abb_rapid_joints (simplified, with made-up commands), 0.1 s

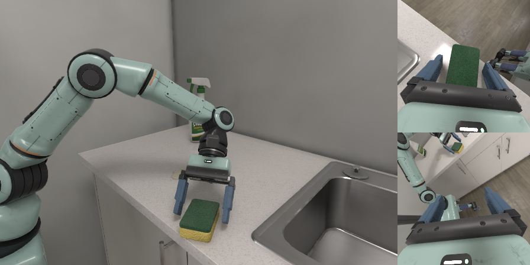R joints -14 4 -2 83 30 88 116, 310 -56 1165, -13 77 -62, 92 -14 -36, 94. L joints 35 17 -30 85 46 86 46, 269 477 940, 41 -57 -71, -81 -58 0, 94. Torso joints 274. Camera 600 220 1255, -76 58 -31, 61 79 -1
T_ROB_R: MoveAbsJ [-13.6,4.4,-1.7,83.4,30.4,87.6,116.3], v10, fine, tool0;
T_ROB_R: g_MoveTo 94.0;
T_ROB_L: MoveAbsJ [35.3,17.2,-29.9,85.3,45.6,86.3,46.4], v10, fine, tool0;
T_ROB_L: g_MoveTo 94.0;
Set_torso [274.3];

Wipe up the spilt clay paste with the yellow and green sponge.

T_ROB_L: MoveAbsJ [35.1,17.2,-29.8,85.8,45.6,85.8,46.4], v30, fine, tool0;
